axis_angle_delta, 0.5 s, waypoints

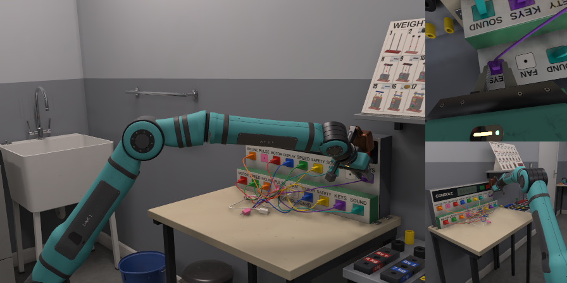R 1055 -300 146, 73 22 -65, -29 96 0, 27. Camera 66 -1405 531, 38 91 -18, 92 -39 -4

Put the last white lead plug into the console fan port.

position: -4.3 -0.9 1.6; rotation: 0.07 0.06 -1.00 1.0
